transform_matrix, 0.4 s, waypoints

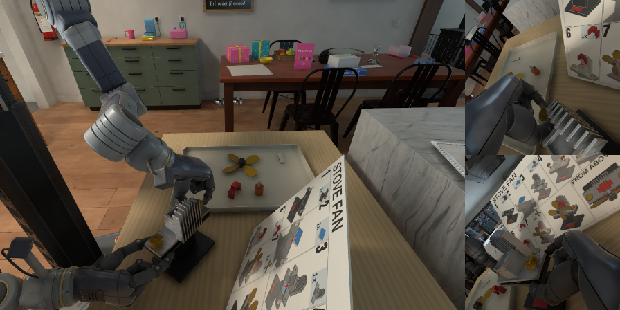R 539 -62 84, 15 97 -18, 99 -15 -1, 29, tips 14 18 124, 14 78 125, 6 45 63, -10 43 56, -22 41 51. L 559 55 114, 0 0 -100, -45 -89 0, 10, tips 15 -29 123, 18 -64 125, 6 -44 70, -10 -40 62, -22 -40 56. Base. Camera 801 -249 497, -37 74 -56, 90 45 -1
right matrix: 0.033 0.988 0.151 0.539 0.174 -0.154 0.973 -0.062 0.984 -0.006 -0.177 0.084; gripper: 0.029; thumb: 0.014 0.018 0.124; index: 0.014 0.078 0.125; middle: 0.006 0.045 0.063; ring: -0.010 0.043 0.056; little: -0.022 0.041 0.051
left matrix: 0.891 -0.453 -0.002 0.559 -0.453 -0.891 -0.002 0.055 -0.001 0.003 -1.000 0.114; gripper: 0.010; thumb: 0.015 -0.029 0.123; index: 0.018 -0.064 0.125; middle: 0.006 -0.044 0.070; ring: -0.010 -0.040 0.062; little: -0.022 -0.040 0.056
base: 0.000 0.000 0.000

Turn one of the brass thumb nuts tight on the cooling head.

right matrix: 0.032 0.988 0.150 0.539 0.175 -0.153 0.973 -0.064 0.984 -0.005 -0.178 0.084; gripper: 0.013; thumb: 0.015 0.052 0.114; index: 0.019 0.042 0.114; middle: 0.007 0.045 0.063; ring: -0.010 0.043 0.055; little: -0.021 0.041 0.051
left matrix: 0.770 -0.638 -0.005 0.558 -0.638 -0.770 0.000 0.054 -0.004 0.004 -1.000 0.113; gripper: 0.000; thumb: 0.021 -0.072 0.101; index: 0.023 -0.023 0.101; middle: 0.006 -0.043 0.068; ring: -0.010 -0.041 0.061; little: -0.021 -0.039 0.056
